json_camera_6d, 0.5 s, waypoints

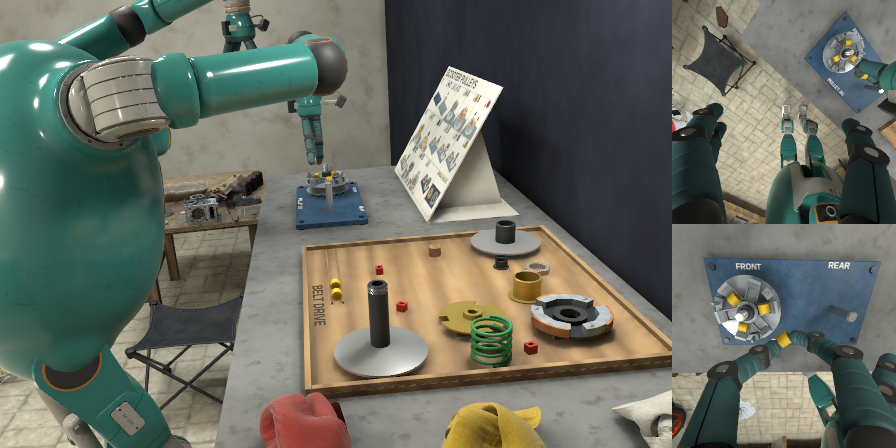R -50 -153 1387, 8 95 31, 12 30 -95, 53, tips 0 -12 145, 12 14 146, -12 104 128. L -211 -337 1440, 7 94 34, 66 21 -72, 126, tips 0 75 145, 12 -74 147, -12 -74 147. Base. Camera 441, -7 -94 -34
{"right": {"position": [-0.050, -0.153, 1.387], "rotation": [0.990, -0.113, 0.087, 0.117, 0.303, -0.946], "gripper": 0.053, "thumb": [0.000, -0.012, 0.145], "index": [0.012, 0.014, 0.146], "middle": [-0.012, 0.104, 0.128]}, "left": {"position": [-0.211, -0.337, 1.440], "rotation": [0.747, -0.273, 0.606, 0.661, 0.212, -0.720], "gripper": 0.126, "thumb": [0.000, 0.075, 0.145], "index": [0.012, -0.074, 0.147], "middle": [-0.012, -0.074, 0.147]}, "base": [0.000, 0.000, 0.000]}

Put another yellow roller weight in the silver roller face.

{"right": {"position": [-0.050, -0.131, 1.434], "rotation": [0.979, -0.143, 0.146, 0.183, 0.298, -0.937], "gripper": 0.050, "thumb": [0.000, -0.010, 0.144], "index": [0.012, 0.011, 0.145], "middle": [-0.012, 0.105, 0.127]}, "left": {"position": [-0.212, -0.337, 1.440], "rotation": [0.747, -0.273, 0.606, 0.661, 0.211, -0.721], "gripper": 0.126, "thumb": [0.000, 0.075, 0.145], "index": [0.012, -0.074, 0.147], "middle": [-0.012, -0.074, 0.147]}, "base": [0.000, 0.000, 0.000]}
